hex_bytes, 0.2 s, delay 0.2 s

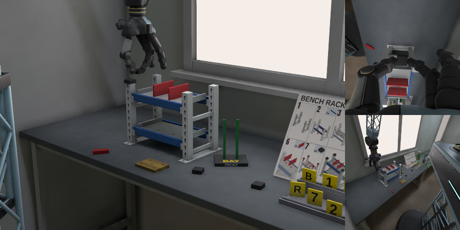R -125 353 1871, -1 100 -1, 68 2 73, 24, tips 0 -26 175, 30 94 176, 0 22 177, -30 94 176. Camera 604, 0 27 96, 100 1 0

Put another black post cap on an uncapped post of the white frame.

77F8938667FE80D7FFF10800800800800800800800800800800800800
